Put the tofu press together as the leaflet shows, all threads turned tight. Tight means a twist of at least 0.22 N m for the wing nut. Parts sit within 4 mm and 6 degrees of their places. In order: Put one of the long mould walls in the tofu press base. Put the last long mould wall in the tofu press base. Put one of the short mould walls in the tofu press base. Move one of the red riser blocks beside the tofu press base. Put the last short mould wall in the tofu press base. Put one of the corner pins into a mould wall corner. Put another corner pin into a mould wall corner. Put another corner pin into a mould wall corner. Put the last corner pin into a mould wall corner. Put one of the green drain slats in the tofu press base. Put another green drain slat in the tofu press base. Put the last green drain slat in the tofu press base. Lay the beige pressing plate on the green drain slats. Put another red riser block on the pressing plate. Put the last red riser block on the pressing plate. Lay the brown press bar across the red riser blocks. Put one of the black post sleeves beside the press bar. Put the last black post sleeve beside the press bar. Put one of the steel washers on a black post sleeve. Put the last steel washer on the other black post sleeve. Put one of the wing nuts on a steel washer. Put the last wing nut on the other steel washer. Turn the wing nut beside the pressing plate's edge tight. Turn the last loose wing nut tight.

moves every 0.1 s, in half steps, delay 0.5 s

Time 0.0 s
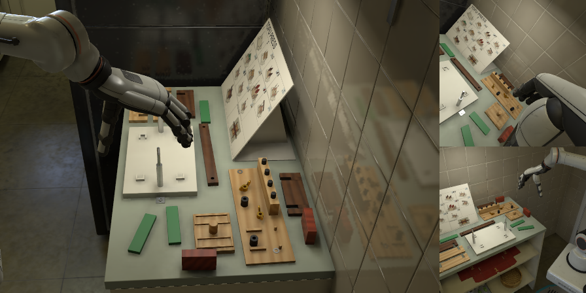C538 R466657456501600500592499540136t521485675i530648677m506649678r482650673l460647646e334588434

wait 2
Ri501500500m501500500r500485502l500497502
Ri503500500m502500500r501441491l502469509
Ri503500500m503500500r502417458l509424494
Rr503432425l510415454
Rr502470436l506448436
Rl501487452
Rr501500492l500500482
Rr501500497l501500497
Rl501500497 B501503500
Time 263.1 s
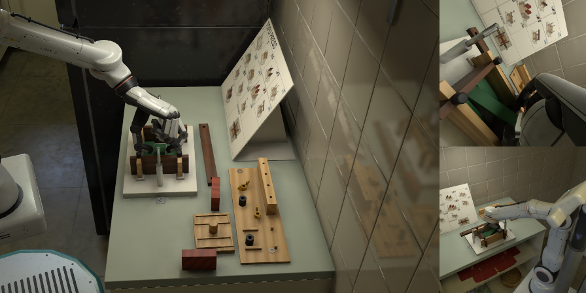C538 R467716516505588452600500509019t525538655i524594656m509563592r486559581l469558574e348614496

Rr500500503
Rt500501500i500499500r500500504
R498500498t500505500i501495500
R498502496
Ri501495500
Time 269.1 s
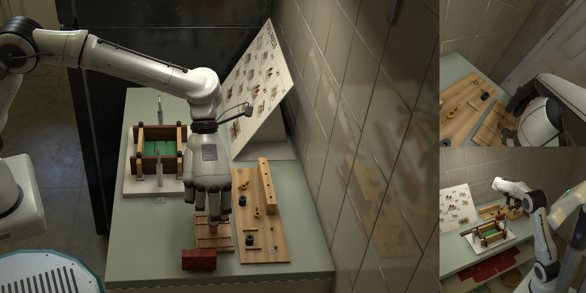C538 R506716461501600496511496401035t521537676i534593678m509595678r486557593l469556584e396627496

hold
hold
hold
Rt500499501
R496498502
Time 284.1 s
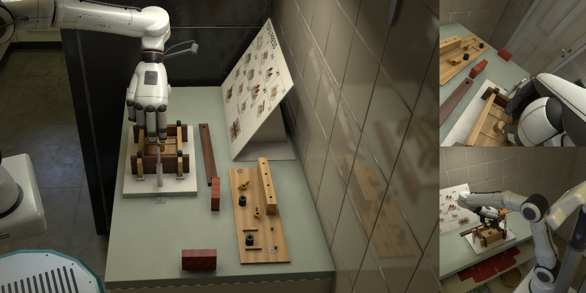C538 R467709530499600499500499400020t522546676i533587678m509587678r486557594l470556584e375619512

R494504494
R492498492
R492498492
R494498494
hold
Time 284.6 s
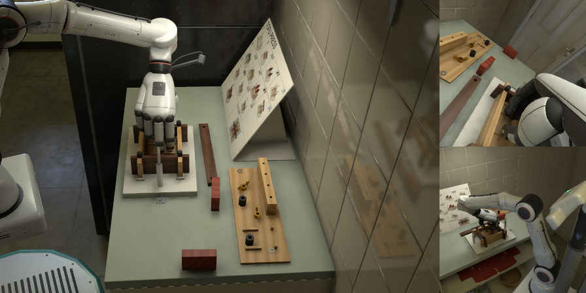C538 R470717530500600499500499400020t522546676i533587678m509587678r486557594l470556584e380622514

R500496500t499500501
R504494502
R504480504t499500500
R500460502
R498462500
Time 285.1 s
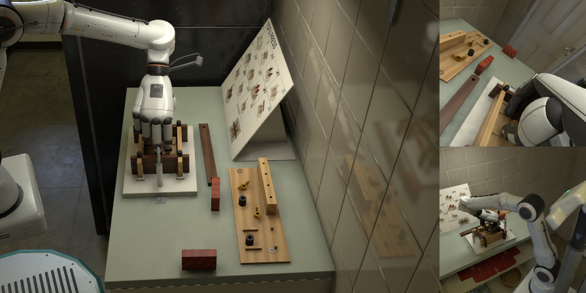C538 R469717529500600499500499400020t522546676i533587678m509587678r486557594l470556584e379621513

R498482498
hold
hold
R498478498
R502456494t500498500i500503500m500503500
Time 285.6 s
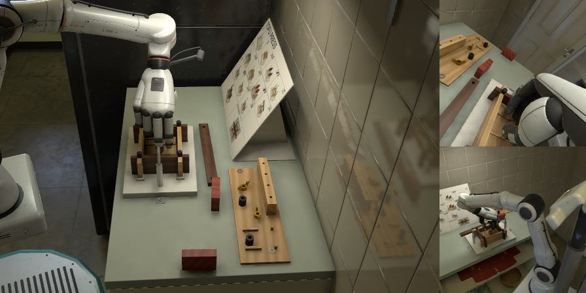C538 R470711530500600499500499400020t521546677i533587678m509587678r486557594l470556584e378621513

R520450472t500494500i500507500m500507500
R540460446m500506500
R554482426
R562502418
R565512416498498498500
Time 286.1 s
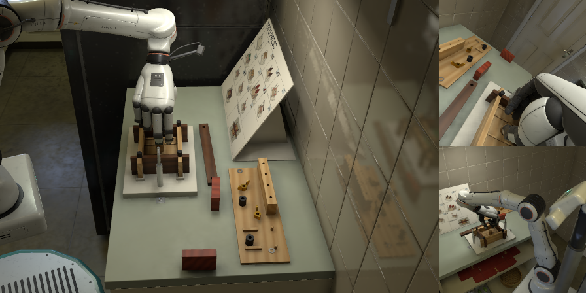C538 R470706529500600499500499400021t521545677i533588678m509588678r486557594l470556584e377620512

R563512416
R561514412
R559514410500498498500
R551514408
R541514402498498496500
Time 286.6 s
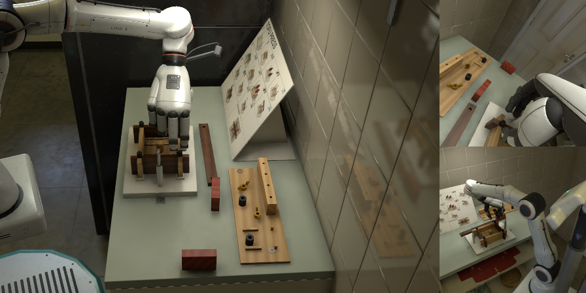C538 R485702511499600499500499400033t521540677i533594678m509594678r486557594l470556584e384622509

R527514398
R515514396498498496500
R503514396
R495514394498498498500
R487514394
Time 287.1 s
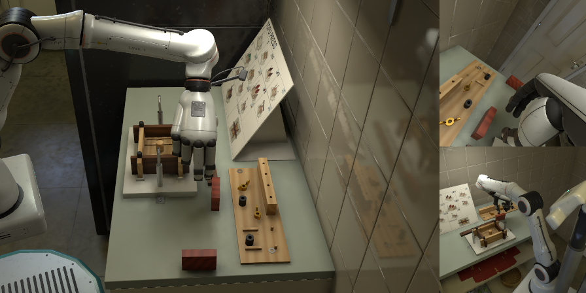C538 R499706489499600499502499400033t521540677i533594678m509594678r486557594l470556584e392626505

R481514396496498498500
R479514400
R479514408
R484516434498500498500
R490518460
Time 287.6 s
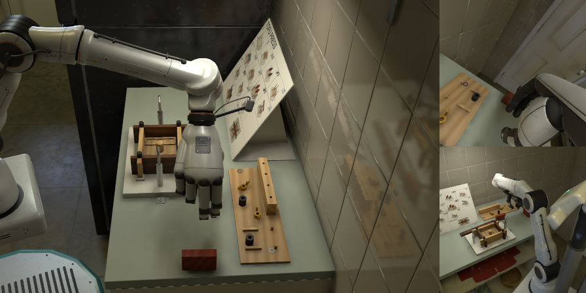C538 R502710460500600499503499400033t521540677i533594678m509594678r486557594l470556584e394626497

R494512484
R496504496
hold
hold
hold
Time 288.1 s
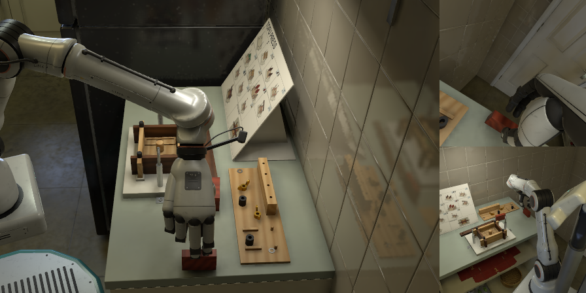C538 R498714437500600498505498400033t521540677i533594678m509594678r486557594l470556584e392625489

hold
R498498502
R498498504
hold
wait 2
R496514498500498500500
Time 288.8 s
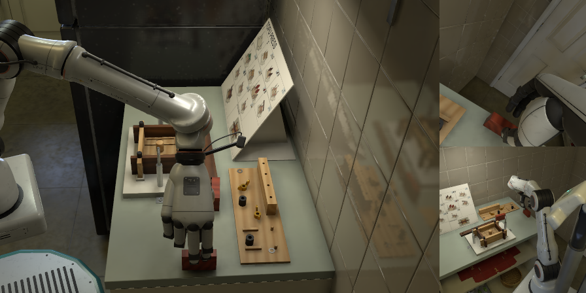C538 R498715436501600497504497400033t521540677i533594678m509594678r486557594l470556584e392625489

R496528498
R496530498
R498518500500500498500
hold
R498500500
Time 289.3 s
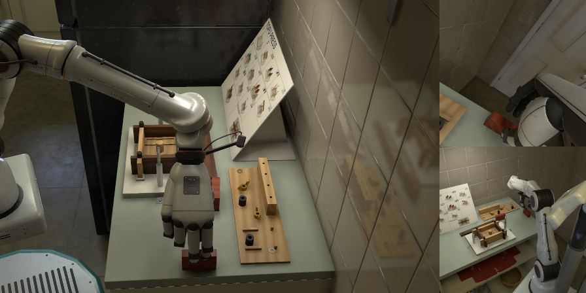C538 R498716436501600497505497400033t521540677i533594678m509594678r486557594l470556584e392625489

hold
Rt501504500i500497500m500497500
Rt501506500i500495500m500495500
Ri500495500m500495500
Rt500505500i500495500m500494500
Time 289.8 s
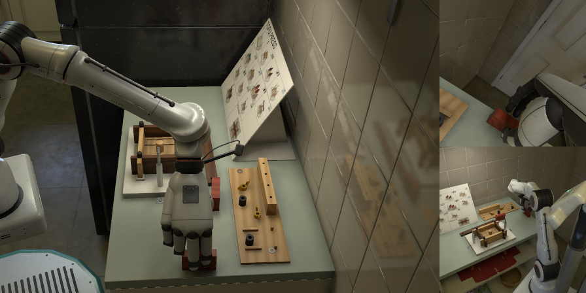C538 R498721436501600497505497400033t521540677i533594678m509594678r486557594l470556584e393626488

Rt500504500i500495500m500495500
Rt500501500i500495500m500494500
Rt500503499i500498499m500498499
Rt501511497i499497499m500496498r500501497l500500498
Rt501518495i499494498m500494497r500500496l501500496
Rt501519494i499492497m499492496r500500496
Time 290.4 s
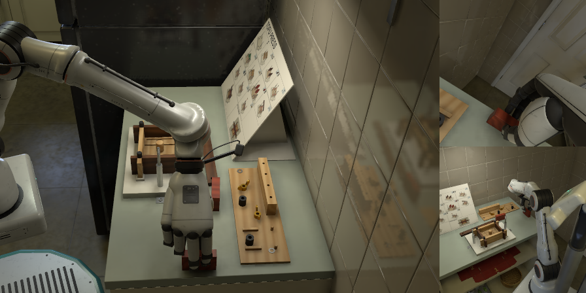C538 R498721436501600497505497400021t522546677i533588678m509588678r486557594l470556584e393626488

Ri499491497m499491496r500500496l501501496
Rr500500496l501501496
Rr500501496
Rr500501496l500501497
Rr500501496l500501497
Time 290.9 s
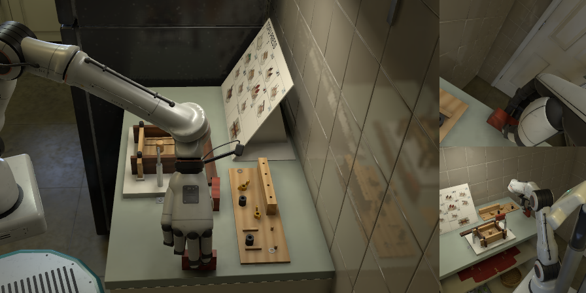C538 R498721436501600497505497400017t522547677i533586678m509585678r486557591l470556582e393626488

R498494502
R500480508r499501497l500501497
R500462518
R504454544502500502500r499502498l500501498
R508452572504498502500
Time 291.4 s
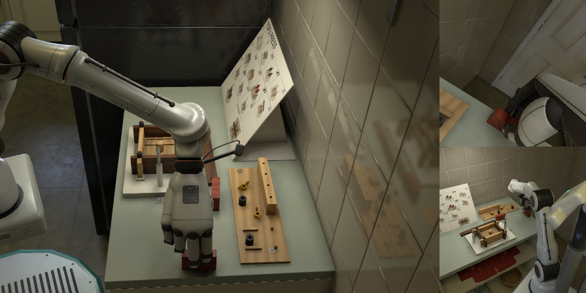C538 R498722436501600497505497400017t522548676i534586678m509585678r486558585l470557577e393626488

R509452588504498502500
R509450592504498502500r500502499
R509450592506498502500
R507452594506498502500
R503456596506500502500
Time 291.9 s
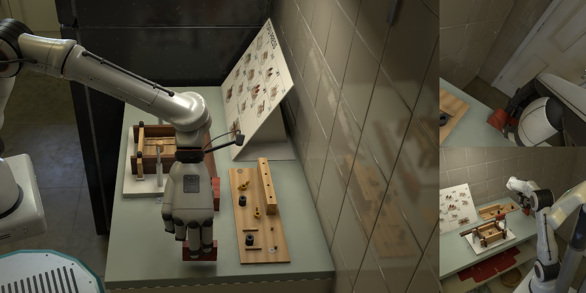C538 R498715440501600498505498400017t522548676i534586678m509585678r486559581l469559573e392625490

R497460598506498502500
R489466596508498502500
R479470598508498502500
R469478598506498502500
R461484596506498502500
